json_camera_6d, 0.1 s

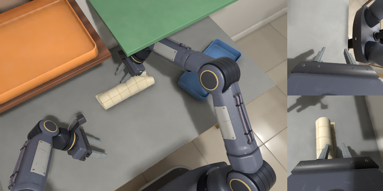R -98 -85 964, -54 55 64, -50 -82 28, 39. L -161 199 807, 63 37 68, 45 54 -71, 60. Base. Camera 916, -1 -41 -91
{"right": {"position": [-0.098, -0.085, 0.964], "rotation": [-0.679, 0.170, -0.714, -0.502, -0.818, 0.282], "gripper": 0.039}, "left": {"position": [-0.161, 0.199, 0.807], "rotation": [0.631, -0.756, -0.173, 0.450, 0.539, -0.712], "gripper": 0.060}, "base": [0.000, 0.000, 0.000]}

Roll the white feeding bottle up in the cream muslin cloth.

{"right": {"position": [-0.086, -0.073, 0.944], "rotation": [-0.669, 0.184, -0.720, -0.492, -0.836, 0.244], "gripper": 0.039}, "left": {"position": [-0.161, 0.199, 0.806], "rotation": [0.632, -0.755, -0.173, 0.449, 0.539, -0.713], "gripper": 0.060}, "base": [0.000, 0.000, 0.000]}
